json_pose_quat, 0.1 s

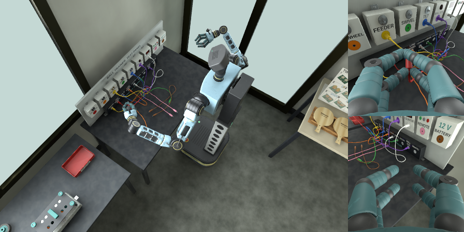R 405 -357 254, 58 70 -42, 77 -64 0, 22, tips 19 -19 131, 19 19 131, -19 19 131, -19 -19 131. L 504 414 228, 76 -58 -30, -61 -79 0, 0, tips 19 2 131, 19 -8 132, -19 -2 131, -19 14 131. Base. Camera -210 945 1731, 24 -39 -89, -82 -57 3
{"right": {"position": [0.405, -0.357, 0.254], "rotation": [0.229, -0.763, -0.357, -0.488], "gripper": 0.022, "thumb": [0.019, -0.019, 0.131], "index": [0.019, 0.019, 0.131], "middle": [-0.019, 0.019, 0.131], "ring": [-0.019, -0.019, 0.131]}, "left": {"position": [0.504, 0.414, 0.228], "rotation": [0.191, 0.765, -0.258, 0.559], "gripper": 0.000, "thumb": [0.019, 0.002, 0.131], "index": [0.019, -0.008, 0.132], "middle": [-0.019, -0.002, 0.131], "ring": [-0.019, 0.014, 0.131]}, "base": [0.000, 0.000, 0.000]}

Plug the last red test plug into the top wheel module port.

{"left": {"position": [0.519, 0.470, 0.229], "rotation": [0.125, 0.784, -0.166, 0.585], "thumb": [0.019, -0.022, 0.116], "index": [0.019, 0.028, 0.107], "middle": [-0.019, 0.029, 0.107], "ring": [-0.019, -0.018, 0.111]}}
